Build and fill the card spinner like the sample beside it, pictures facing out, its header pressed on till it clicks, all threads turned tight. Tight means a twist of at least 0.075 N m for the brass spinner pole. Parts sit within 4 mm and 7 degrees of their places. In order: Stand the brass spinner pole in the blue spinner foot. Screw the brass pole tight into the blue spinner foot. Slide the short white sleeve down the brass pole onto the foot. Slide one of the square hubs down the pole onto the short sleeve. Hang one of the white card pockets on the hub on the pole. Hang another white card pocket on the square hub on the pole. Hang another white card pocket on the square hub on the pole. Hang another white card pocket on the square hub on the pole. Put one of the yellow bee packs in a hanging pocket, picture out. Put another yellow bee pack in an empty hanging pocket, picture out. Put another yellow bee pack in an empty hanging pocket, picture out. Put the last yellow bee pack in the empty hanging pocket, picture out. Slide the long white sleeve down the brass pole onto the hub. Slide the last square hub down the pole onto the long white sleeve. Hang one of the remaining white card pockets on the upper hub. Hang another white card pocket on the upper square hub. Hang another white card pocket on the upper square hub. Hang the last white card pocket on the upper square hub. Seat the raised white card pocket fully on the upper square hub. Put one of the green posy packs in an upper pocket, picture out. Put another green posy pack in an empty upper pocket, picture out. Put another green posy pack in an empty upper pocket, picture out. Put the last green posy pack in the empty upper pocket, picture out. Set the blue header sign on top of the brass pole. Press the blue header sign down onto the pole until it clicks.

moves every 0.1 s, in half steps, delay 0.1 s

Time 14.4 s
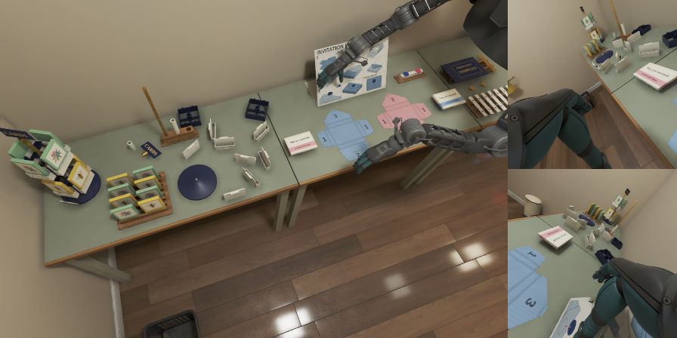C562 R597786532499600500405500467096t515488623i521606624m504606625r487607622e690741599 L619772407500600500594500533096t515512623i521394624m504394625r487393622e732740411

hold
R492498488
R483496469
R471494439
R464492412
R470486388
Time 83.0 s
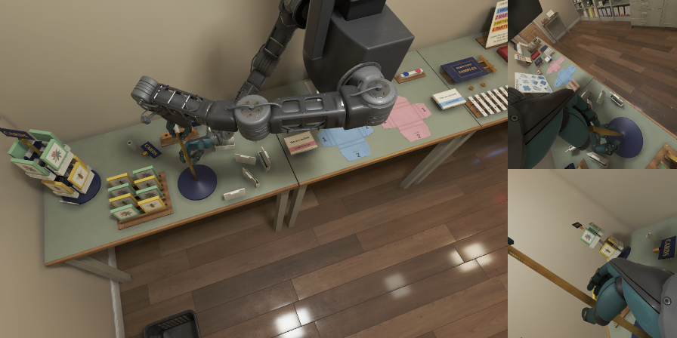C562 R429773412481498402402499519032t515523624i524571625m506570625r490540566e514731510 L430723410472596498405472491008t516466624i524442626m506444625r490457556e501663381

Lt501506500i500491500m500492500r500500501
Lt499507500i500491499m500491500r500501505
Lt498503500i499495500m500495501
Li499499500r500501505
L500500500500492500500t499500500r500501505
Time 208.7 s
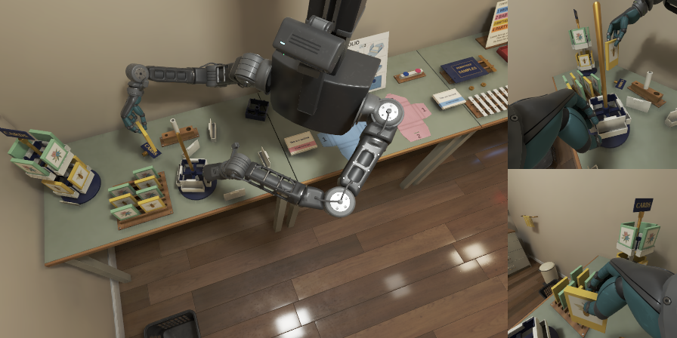C562 R384750437537582456424499435009t515533624i524558625m506557625r490542556e456751510 L460768395500592539599495513019t515470624i524436625m507436625r490460566e569727345

R614546494502422499500
R614546486502424501500e508500508
R614548475502428501500
R611550468502436501500
R597546461502452499500
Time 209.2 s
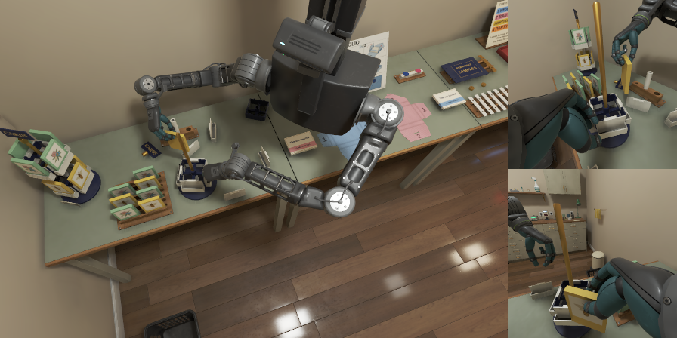C562 R414762435553584487478498402009t515533624i524558625m506557625r490542556e461752512 L460768395500592539599495513019t515470624i524436625m507436625r490460566e569727345

R576540461502470499500
R546530471500486500500
R524520481
R509510489
R503504495
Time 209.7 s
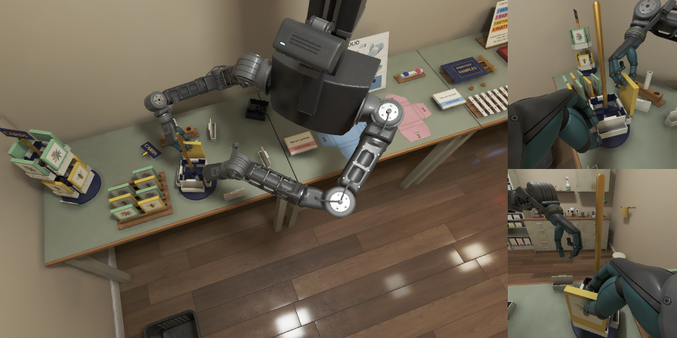C562 R428770428554584497497499400009t515533624i524558625m506557625r490542556e464755511 L460768395500592539599495513019t515470624i524436625m507436625r490460566e569727345

R499502498
hold
hold
hold
R496508493498496501500
R492518486496494501500
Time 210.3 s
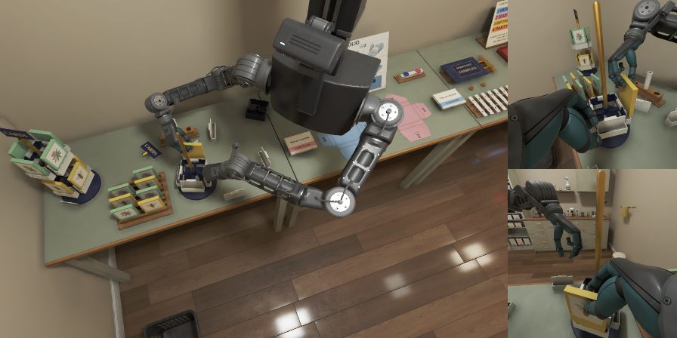C562 R428770428554584497497499400009t515533624i524558625m506557625r490542556e464755511 L460768395500592539599495513019t515470624i524436625m507436625r490460566e569727345

R492524486
R496528493
R498530501
R499532504
R499528502
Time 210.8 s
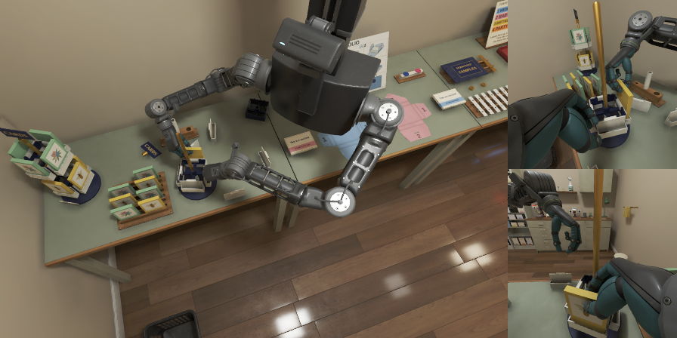C562 R427777426554584497499497400009t515533624i524558625m506557625r490542556e463756510 L460768395500592539599495513019t515470624i524436625m507436625r490460566e569727345

R501522502
R500512500
hold
R500500500
R500500500
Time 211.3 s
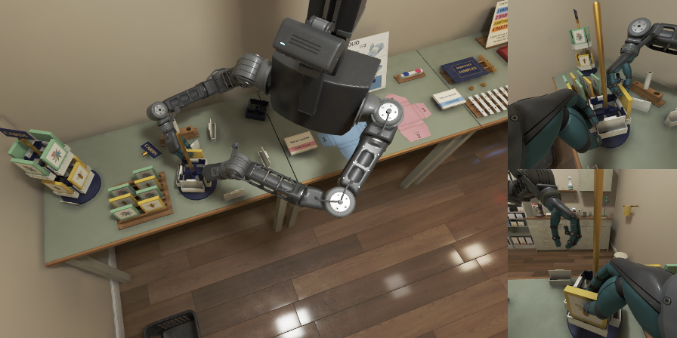C562 R427781426553584497499497400009t515533624i524558625m506557625r490542556e465757510 L460768395500592539599495513019t515470624i524436625m507436625r490460566e569727345

Rt501511497i499494498m500494498r500501500
Rt500504499i500498499m500498499r500501500
Rt500499500i500501500m500501500r500499500
Rt500497500i500503500m500503500r500499500
Rt500495500i500505500m500505500
Rt500487500i500513500m500514500r500499504
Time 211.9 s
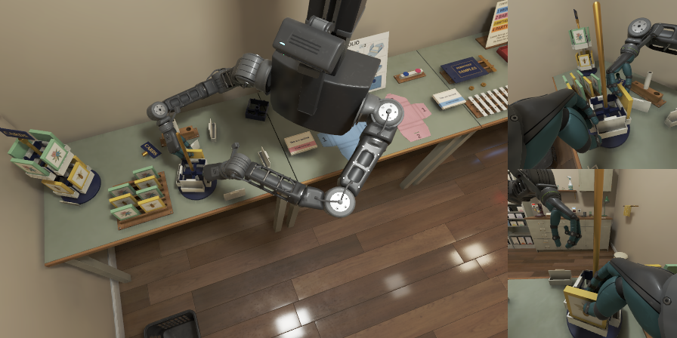C562 R427781426553585497499497400013t515531625i524559625m506559625r490542556e465757510 L460768395500592539599495513019t515470624i524436625m507436625r490460566e569727345

Rt500491500m500512500r500499505
Rr500499505
Rm500502500r500499506
hold
R498498501i499500500
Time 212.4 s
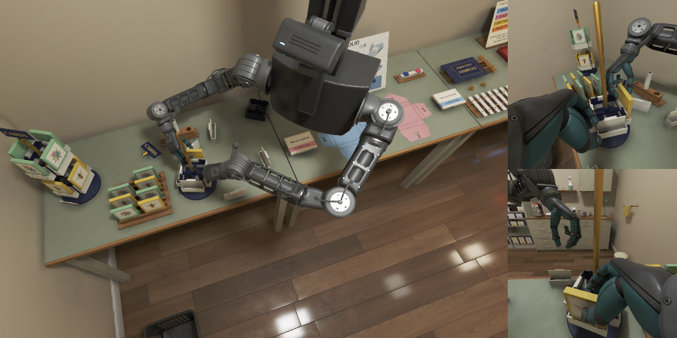C562 R427781426553585497499497400036t515521625i524572625m506572625r490540563e465757510 L460768395500592539599495513019t515470624i524436625m507436625r490460566e569727345

R488482501t500501500r500500501
R475464500501500502500
R455446494500498506500
R435440482498498515500
R417456460497496534500
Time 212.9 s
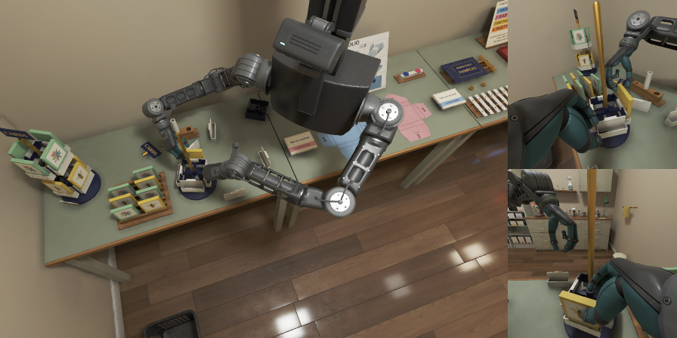C562 R422775426552585497500497400036t515522625i523572625m506572625r490540566e460755508 L460768395500592539599495513019t515470624i524436625m507436625r490460566e569727345

R407480440497492551500
R406504428497490557500
R407518424494490555500
R408528421494490553500
R410530419493488552500
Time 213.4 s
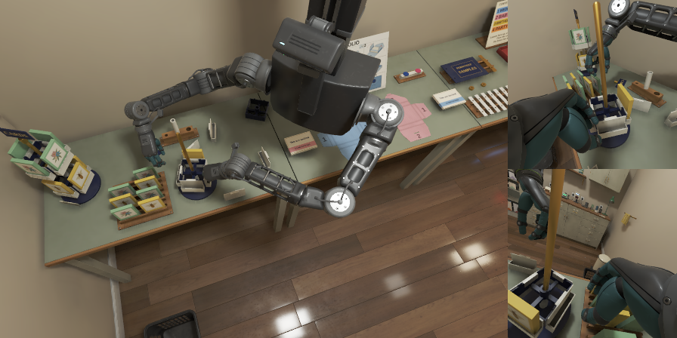C562 R398771411516599497508495400036t515522625i523572625m506572625r490540566e444749499 L460768395500592539599495513019t515470624i524436625m507436625r490460566e569727345

R411530416495486551500
R413532416493486552500
R416532419493484552500
R421532424491482552500
R435532435492484546500
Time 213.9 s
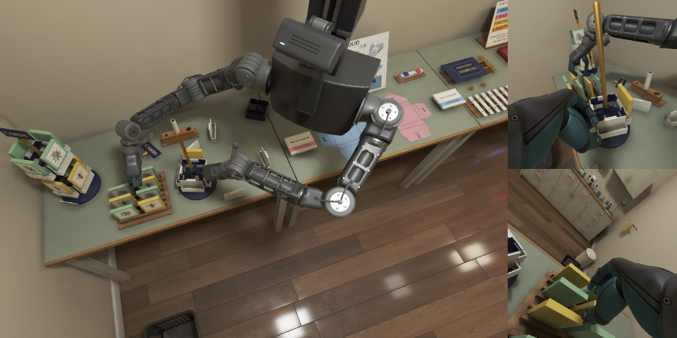C562 R374778390473596491521497402036t515522625i523572625m506572625r490540566e435746486 L460768395500592539599495513019t515470624i524436625m507436625r490460566e569727345

R449532450493486535500
R467530470496492522500
R479522483
R492514494
R497506497
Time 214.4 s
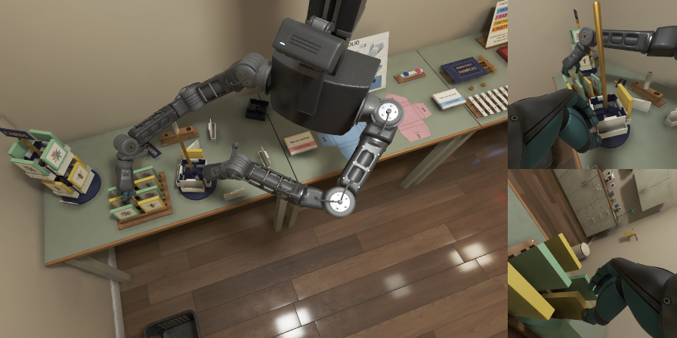C562 R361785379450585483531500405036t515522625i523572625m506572625r490540566e434748476 L460768395500592539599495513019t515470624i524436625m507436625r490460566e569727345

hold
hold
R500500500
hold
R498504501t500506500i500496500m500495500
R486520493501500502500
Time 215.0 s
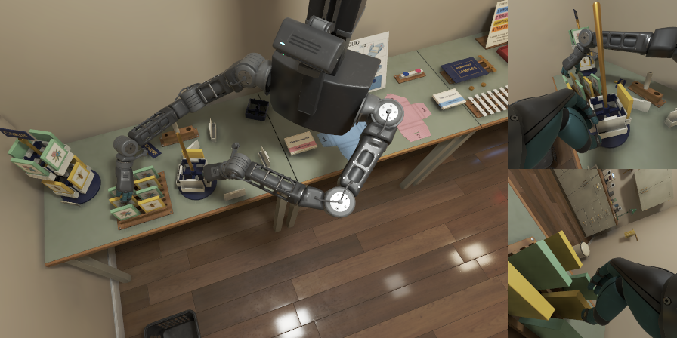C562 R361785379450585483531500405035t515522625i523572625m506572625r490540566e434748475 L460768395500592539599495513019t515470624i524436625m507436625r490460566e569727345

R474538488t500506500i500496500m500495500
R472544487t500505500i500496500m500495500
R475538492t500505500i500496500m500495500
R484522496t500505500i500495500m500495500
Rt500505500i500495500m500495500
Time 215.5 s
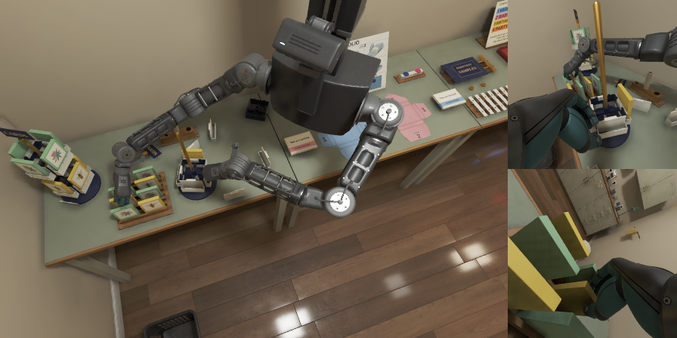C562 R355794376450585483531500405018t515531625i523565625m506563626r490540566e434749468 L460768395500592539599495513019t515470624i524436625m507436625r490460566e569727345

Rt500505500i500495500m500495500
Ri500495500m500494500
Rt500500499i500495500m500500499
Rt500506498i500499499m500498498
Rt501512497i500498499m500496498r500500499
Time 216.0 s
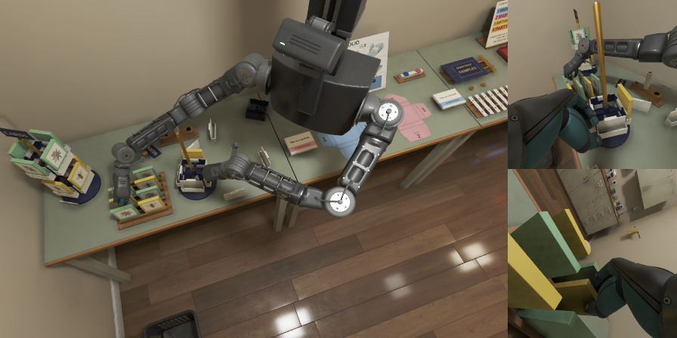C562 R355794376449585483531500405012t515532625i524559626m506559626r490540566e434749467 L460768395500592539599495513019t515470624i524436625m507436625r490460566e569727345

Rt501517495i499496498m500493498r500500497
Rt501517495i499493498m500492497
Rt501515495m499491496r500500497
R500498500m499491496r500500497 L504500499
R500480500 L515498494
R500462500r500500497 L529496484
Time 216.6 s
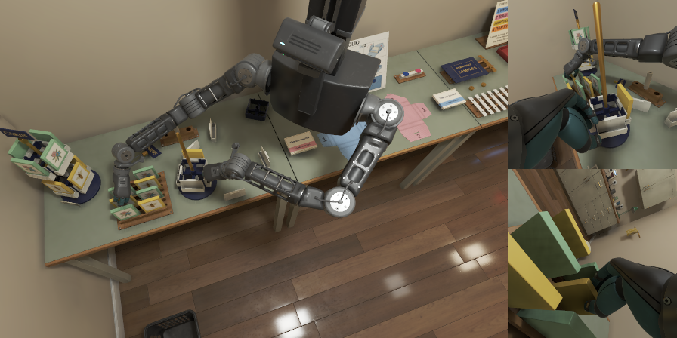C562 R355794376449585484531500405009t515535625i524559625m506559626r490540561e434749467 L460768395500592539599495513019t515470624i524436625m507436625r490460566e569727344

R500456500 L549492474
R500464500r500501497 L563490466
R502480499 L564492468e564494468
L553494473
Rr500501499 L537494482
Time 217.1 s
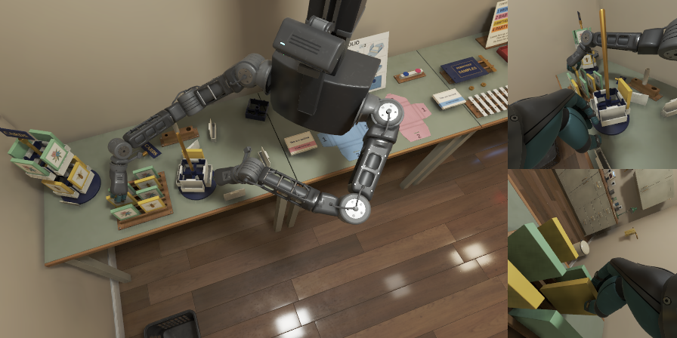C562 R355786376449585483531500405009t515535625i524560625m506559626r490541557e433747469 L473766389499592539599495513019t515470624i524436625m507436625r490460566e581727338

L522496488
L511498495
Ri498493497r499501499
L500500500
hold
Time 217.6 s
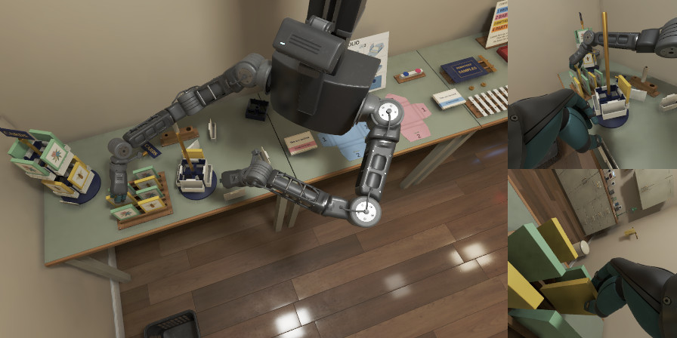C562 R355786376449585483531500405009t515535625i524559625m506559626r490542556e433747469 L478766386499592539599495513019t515470624i524436625m507436625r490460566e587726336

hold
R500494500e501492502 L500494500e500492500
R500482500e501482502 L500484500e500482500
R498468501e500470500 L499470498e500470500
R498458501e500462500 L499460498e500460500
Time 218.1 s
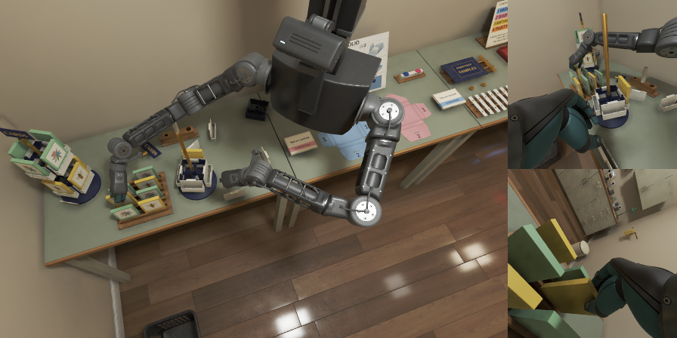C562 R355784376449585483531500405009t515535625i523560625m506559626r489543555e433745469 L478764386500592539599495513019t515470624i524436625m507436625r490460566e587725336

R500450500e499454502 L500450500e499454498
R500446500e499452502 L500448500e499452498
R500450500e498454501 L498448501e500452500
R500452500e500456500 L498452501e500454500
R502456499e500456500 L500456500e500456500
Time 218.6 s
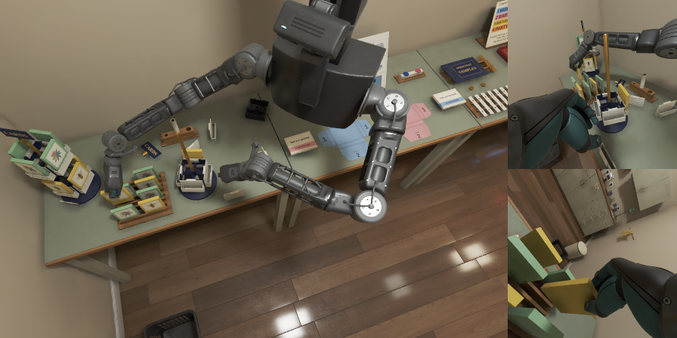C562 R355772376449585483531500405009t515535625i523560625m506559626r489543555e432734469 L478752386500592539599495513019t515470624i524436625m507436625r490460566e587713336

R500456500e500456500 L500456500e502456499
R500458500e500456500 L500458500e502458499
R500456500e500456500 L500458500e500458500
R500456500e500456500 L500458500e502456499
R500456500e500456500 L500456500e502456499
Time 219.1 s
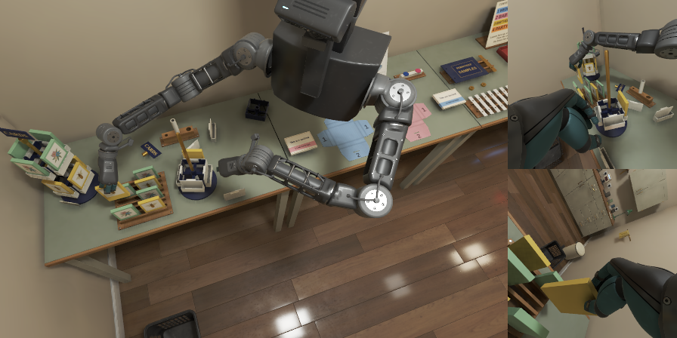C562 R355761376449585483531500405009t515535625i523560625m506559626r489543555e432723469 L478741386500592539599495513019t515470624i524436625m507436625r490460566e587702336

R500458500e500456500 L500456500e500456500
R500456500e500456500 L500456500e500456500
R500456500e500456500 L500456500e500456500
R500456500e500456500 L500456500e500456500
R500456500e500456500 L500458500e500456500
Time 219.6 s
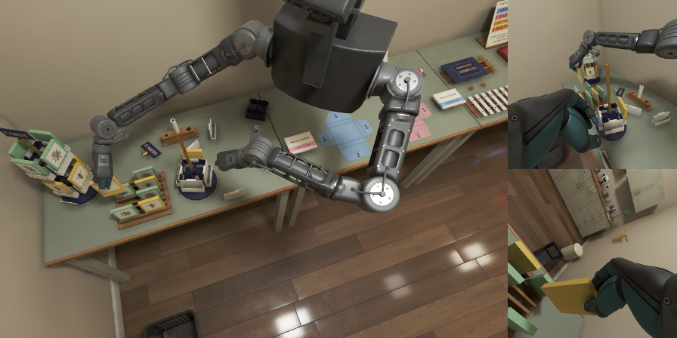C562 R355750376449585483531500405009t515535625i523560625m506559626r489543555e432712469 L478729386500592539599495513019t515470624i524436625m507436625r490460566e587691336

R500460500e502458499 L500462500e500458500
R500468500e501460498 L499468498e502462501
R500480500e501472498 L500480500e502474501
L500492500
R500500500
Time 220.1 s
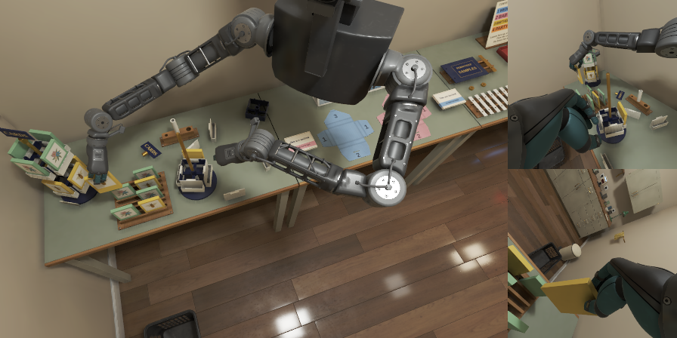C562 R355741376449585483531500405009t515535625i523560625m506559626r489543555e433701469 L478720386499592538599495513019t515470624i524436625m507436625r490460566e587681336

hold
hold
hold
R520488499496508501500
R543478499494518500500
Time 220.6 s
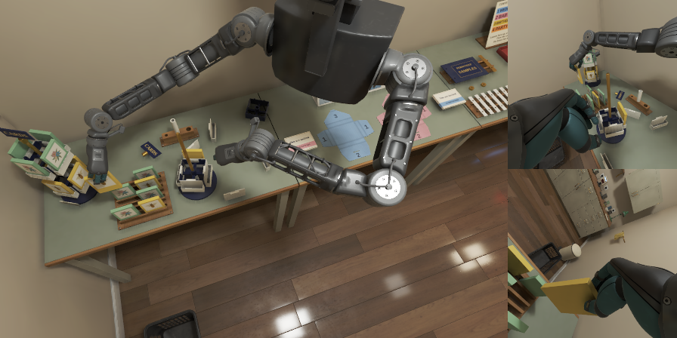C562 R355741376449585483531500405009t515535625i523560625m506559626r489543555e433702469 L478720386500592539599495513019t515470624i524436625m507436625r490460566e587681336

R577470500490534501500
R598464500488548503500e551544559
R613468505486556504500e575566538
R615474510486562504500e594580510
R607486521489568505500e605584488
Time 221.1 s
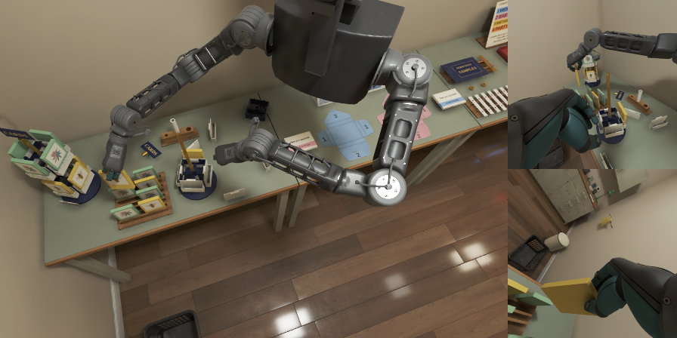C562 R374734377444583493500492400009t515535625i523560625m506559626r489543555e443710481 L478720386500592539599495513019t515470624i524436625m507436625r490460566e587681336

R597502530493572506500
R584520535497574503500
R571534539500574500500
R557548541501574498500
R545558542503572497500
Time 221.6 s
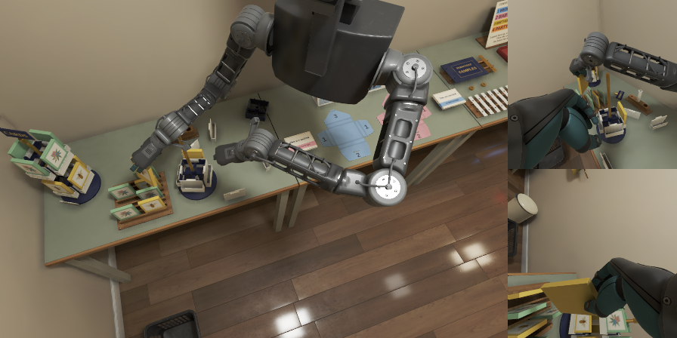C562 R397736386447582523443486419009t515535625i523560625m506559626r489543555e469728475 L478720386500592539599495513019t515470624i524436625m507436625r490460566e587681336

R534564542504572493500e550518447
R524568543504572491500e517506456
R518572543503570489500e491498467
R513578548503568489500e488496472
R511578547501558489500e504500476
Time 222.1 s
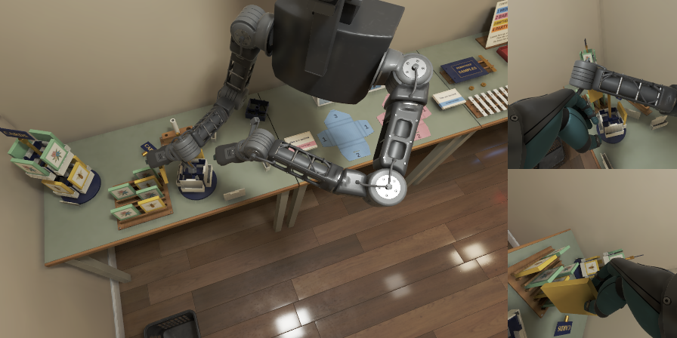C562 R407752399476583550406492468009t515535625i523560625m506559626r489543555e479732465 L478720386500592539599495513019t515470624i524436625m507436625r490460566e587681336

R511574541499542490500
R510558530498524492500
R509538518498510494500
R506520507
R502508501
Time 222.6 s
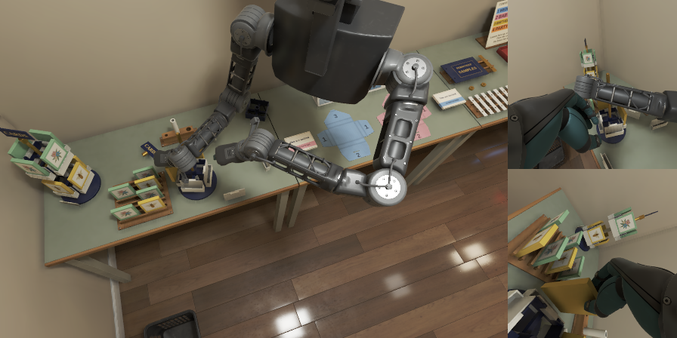C562 R411769408500584554400499500009t515535625i523560625m506559626r489543555e481733462 L478720386500592539599495513019t515470624i524436625m507436625r490460566e587681336

R500502500500500500500
R500500500
Rt500515495m500493497
hold
hold
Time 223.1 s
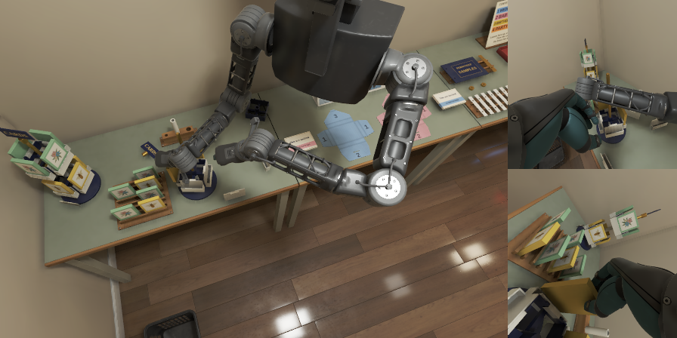C562 R411770408500584554400500500009t515535625i523560625m506559626r489543555e482733462 L478720386500592539599495513019t515470624i524436625m507436625r490460566e587681336

hold
hold
R499498498
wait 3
R510508506499500498500
R519516509499498496500
R517524510
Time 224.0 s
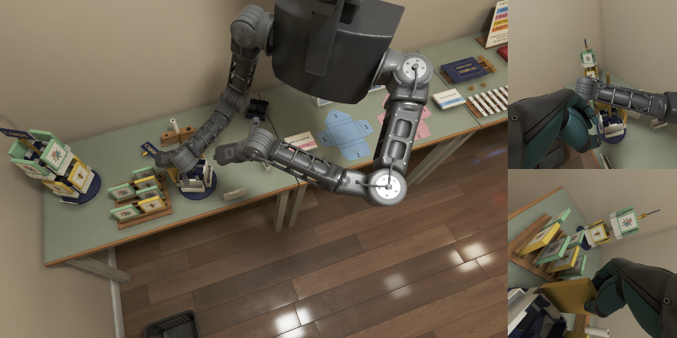C562 R411770408500585553400500500009t515535625i523560625m506559626r489543555e482733462 L478720386500592539599495513019t515470624i524436625m507436625r490460566e587681336

R507528504
R500532500e488498509
R499532498e475496515
R498530501e475496515
R498524501e482496509
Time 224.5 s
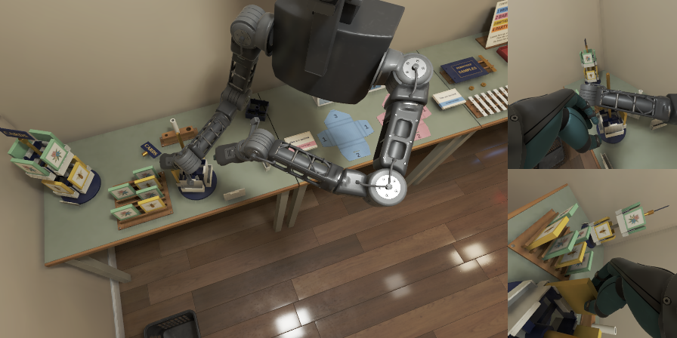C562 R414778410501585553400501499009t515535625i523560625m506559626r489543555e482733465 L478720386500592539599495513019t515470624i524436625m507436625r490460566e587681336

hold
R498504501
hold
hold
Rt500511497i500495499m500494498
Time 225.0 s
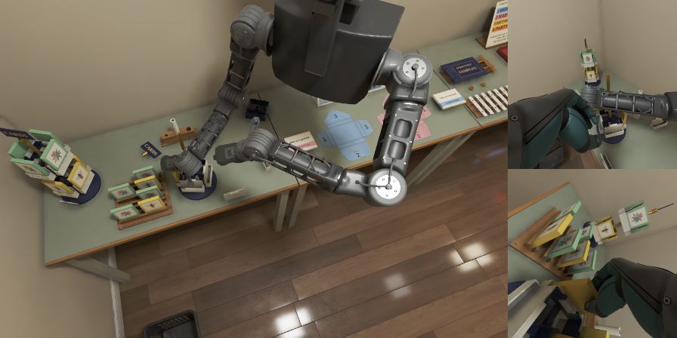C562 R413781410501585553400501499009t515535625i523560625m506559626r489543555e479732466 L478720386500592539599495513019t515470624i524436625m507436625r490460566e587681336

Rt500504499i500498499m500498499
Rt500499500i500501500m500501500
Rt500497500i499503500m500503500
Rt500495500i499505500m500505500
Rt500486499i500513500m500512499r500498505
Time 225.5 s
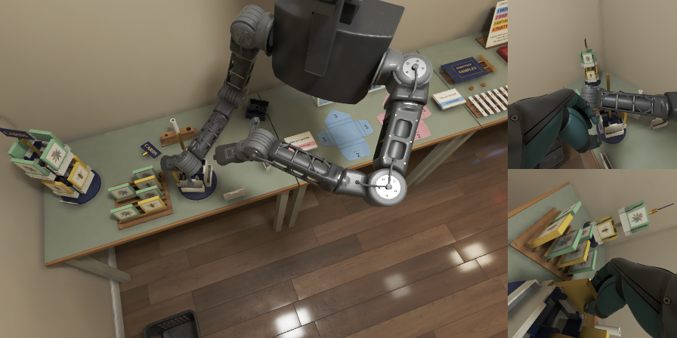C562 R413781410501585553400501499014t515533625i523562625m507562626r489543555e479732466 L478720386500592539599495513019t515470624i524436625m507436625r490460566e587681336

Rt500489499i501509500r500499505
Rm500506499r501499505
Rm500501500r501499506
hold
R499498498
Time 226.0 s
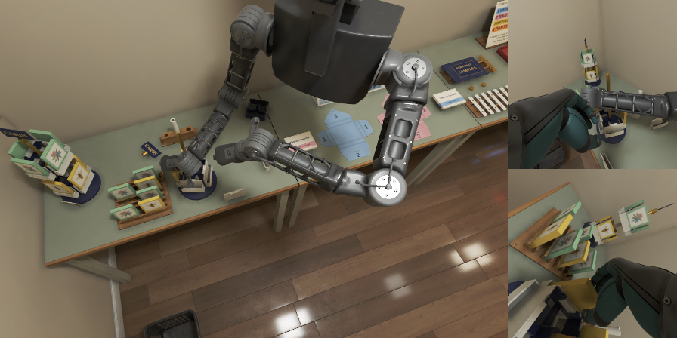C562 R413781410501585553400502499036t515521624i524572625m507572625r490540563e479732466 L478720386500592539599495513019t515470624i524436625m507436625r490460566e587681336

R499482490r500500502
R500462477
R498434461498498501500t500501500
R497414451498494499500
R493394452496484499500
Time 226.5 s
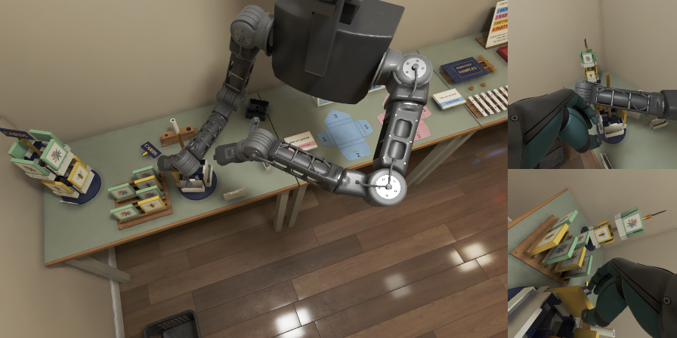C562 R413771404500585552400501498036t515521624i524572625m507572625r490540566e478732463 L478720386500592539599495513019t515470624i524436625m507436625r490460566e587681336

R491384461492470500500
R490386478489454499500e467490530
R488396493489442497500e465488555
R482416509488434495500e468486573
R480434518488432495500
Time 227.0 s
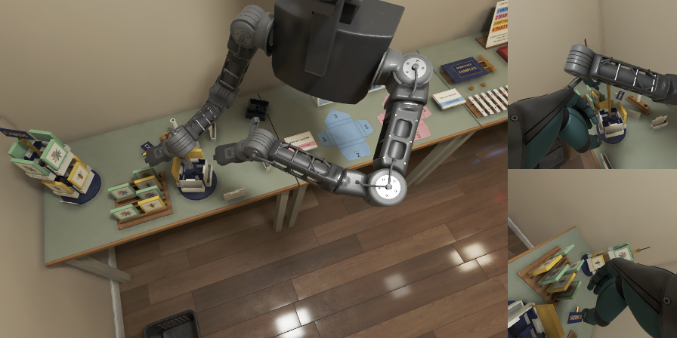C562 R410744397484589543407502463035t515522624i524572625m507572625r490540566e471730465 L478720386500592539599495513019t515470624i524436625m507436625r490460566e587681336

R478454525490432494500
R476472527495432495500
R474494528497430497500
R474516528498430499500
R475536523501432502500
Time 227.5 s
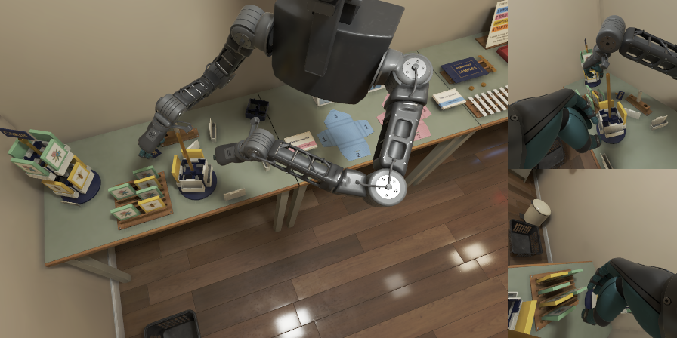C562 R403736402468592522445501416035t515522624i524572625m507572625r490540566e465724487 L478720386500592539599495513019t515470624i524436625m507436625r490460566e587681336

R476554519501432504500
R476574511500430508500
R474590505499432511500
R472606497499436513500
R469616492497440513500e453462509
